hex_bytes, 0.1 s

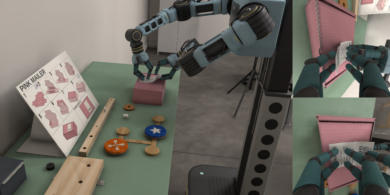R 15 577 1443, 30 95 -5, 94 -30 -14, 13, tips 19 -13 130, 19 15 131, -19 15 131, -19 -13 130. L 88 559 1433, -72 69 4, -68 -73 8, 22, tips 19 19 131, 19 -19 131, -19 -19 131, -19 19 131. Base. Camera 1432, 2 44 90, 100 -3 0

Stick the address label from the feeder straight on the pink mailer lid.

800800800800800800C368008008008008008008008008008007ED8018047F87E4800800800CC7800800800800800800800800800800800800800800800
